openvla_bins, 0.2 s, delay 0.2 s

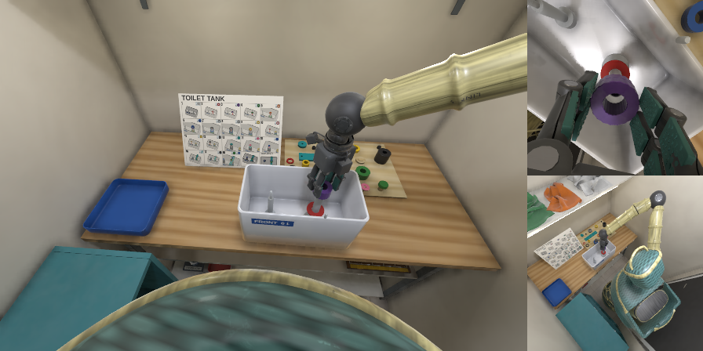R 171 26 619, 0 65 76, 91 -31 27, 50. Base. Camera 704, 0 -66 -75

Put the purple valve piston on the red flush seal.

128 136 137 128 128 128 88 128 128 128
